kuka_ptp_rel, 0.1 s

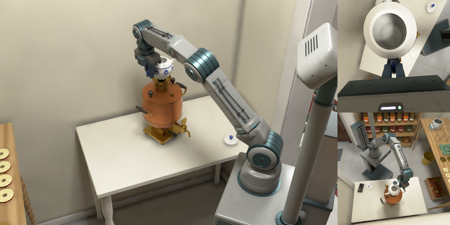R joints -1 38 -37 66 15 80 78, 614 -228 389, -4 -12 -99, -94 35 -1, 9. Torso joints 534. Base. Camera -27 1106 1356, 30 -72 -62, -92 -38 0

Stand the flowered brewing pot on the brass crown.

PTP_REL {A1 0.22, A2 0.32, A3 0.05, A4 -0.22, A5 0.11, A6 0.06, A7 0.05}
GRIP(0.0)
